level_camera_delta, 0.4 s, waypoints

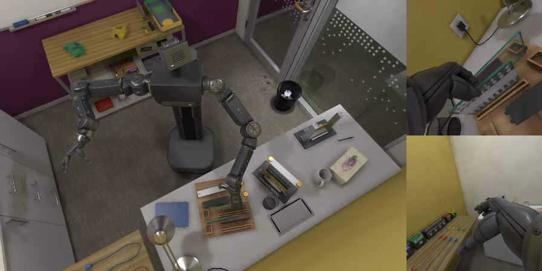R -581 994 327, 25 53 -81, -86 -27 -44, 81, tips 13 -10 103, 18 89 104, 3 90 105, -11 90 102, -24 88 86. L 146 1408 227, 4 100 0, -15 1 99, 1, tips 12 -33 105, 19 -46 105, 4 -46 105, -8 -36 47, -17 -32 45. Base. Camera 2291, -2 90 43, 100 2 0

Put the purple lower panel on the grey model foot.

R500500500 L497502512500502500499t502482493i498509496m500508496r500500500l500500500 B500500500
